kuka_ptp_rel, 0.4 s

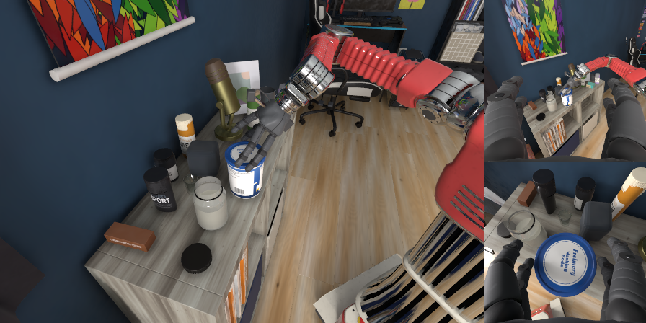R joints -23 100 43 130 -117 76 -18, 526 -428 147, 61 -23 -75, -36 -93 -1, 126, tips 18 -74 147, 18 74 147, -18 64 150, -18 -63 151. L joints 77 24 -13 115 -78 73 -101, 454 41 442, 9 -99 -7, -99 -8 -14, 126, tips 18 74 147, 18 -74 147, -18 -74 147, -18 74 147. Torso joints 274. Camera 749 51 535, -32 -70 -63, -90 43 -2

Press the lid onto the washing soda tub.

R: PTP_REL {A1 1.37, A2 1.08, A3 0.71, A4 -0.87, A5 2.09, A6 1.11, A7 -1.00}
R: SET_middle({middle_x 0.0, middle_y 6.9, middle_z -2.8})
R: SET_ring({ring_x 0.0, ring_y -8.3, ring_z -2.9})
